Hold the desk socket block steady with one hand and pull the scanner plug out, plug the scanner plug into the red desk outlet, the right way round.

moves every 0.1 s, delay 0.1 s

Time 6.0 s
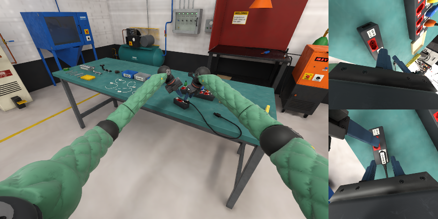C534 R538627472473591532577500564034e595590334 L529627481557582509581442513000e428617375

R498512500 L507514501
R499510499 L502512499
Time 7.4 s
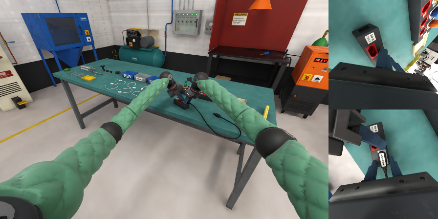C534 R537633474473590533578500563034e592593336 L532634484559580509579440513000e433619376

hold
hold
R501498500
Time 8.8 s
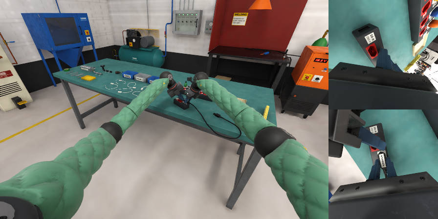C534 R537633475473591533577500563018e591592337 L533634484559580509579440513000e433619376

R501490499
R501486499
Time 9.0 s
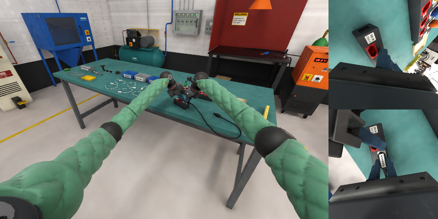C534 R537633475473591533577500563018e591592336 L533633483559580509579440513000e433619376

R501481499 L501519498
R501475498
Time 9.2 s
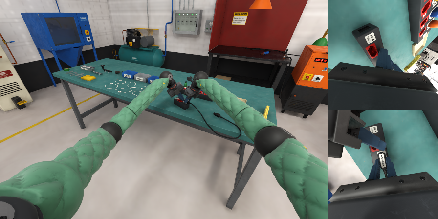C534 R537633475474591532577500563018e591591336 L533633483559580509579440513000e432619375

R501473498
R501484498
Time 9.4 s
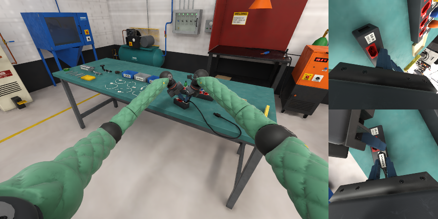C534 R537628474474591532577500563018e592589336 L532633483559580510579440513000e432619375

R501493499
L501519497
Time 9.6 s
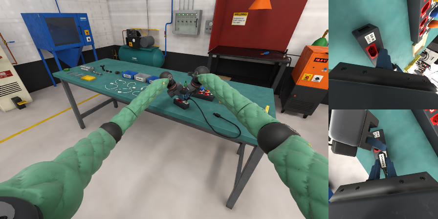C534 R537624475473590533578500563018e593588337 L532634484559580510579440513000e432620376

R500498499
hold
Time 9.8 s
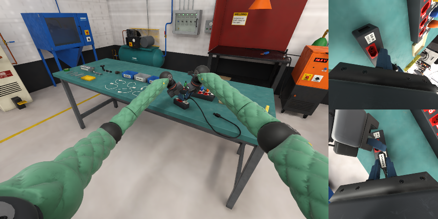C534 R537623475473590533578500563018e593588337 L532634484559580510579440513000e432620375

hold
hold
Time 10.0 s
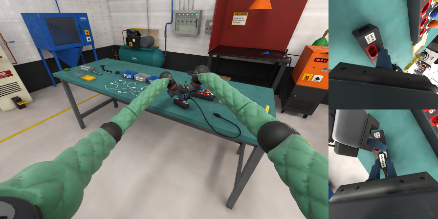C534 R537623475473591533578500563018e592588337 L532633484559580510579440513000e432620375

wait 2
R501500498
hold
R501499499
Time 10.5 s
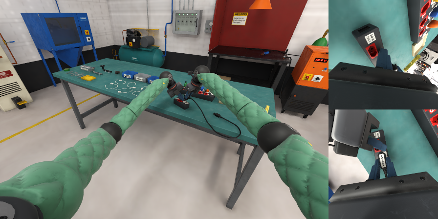C534 R537623474473591533578500563018e593588337 L532633484559580510579440513000e432620375

hold
hold
L501507497
